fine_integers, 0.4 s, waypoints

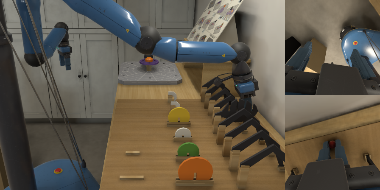R 621 -621 27, 22 -16 -96, -59 -80 0, 16. L 271 420 -8, 0 1 -100, 0 -100 -1, 94. Base. Camera -214 -1185 470, 50 77 -38, 84 -54 1
62072,-62100,2651,28769,-9473,3952,1590,27055,42000,-751,-31353,20,-39,9400,0,0,0

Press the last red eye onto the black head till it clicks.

60971,-59424,14780,28764,-9476,3970,0,27066,42023,-737,-31354,20,-40,9400,4,2,0
